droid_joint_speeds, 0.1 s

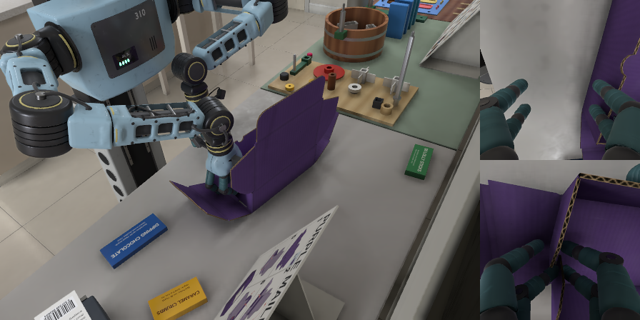R joints 93 30 -109 97 92 -67 -22, 466 -77 839, 1 9 -100, 4 100 9, 19, tips 18 -27 131, 19 8 127, -19 7 128, -19 -8 129. L joints 91 19 -104 121 -105 79 102, 336 4 859, 14 -1 -99, 99 -4 14, 80, tips 18 48 131, 19 -48 131, -19 -48 131, -19 48 131. Torso joints 661. Base. Camera 903 -520 1486, -49 55 -67, 79 61 -8

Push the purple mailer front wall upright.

[-0.04, -0.01, -0.02, -0.03, -0.03, 0.03, -0.01, 0.84, 0.000, 0.000, 0.000, 0.000, 0.000, 0.000, 0.000, 0.000, 0.000, 0.000, 0.000, 0.000, 0.00, 0.00, 0.00, -0.01, 0.00, 0.00, 0.00, 0.28, 0.000, 0.000, 0.000, 0.000, 0.000, 0.000, 0.000, 0.000, 0.000, 0.000, 0.000, 0.000, 0.000, 0.000, 0.000, 0.00]
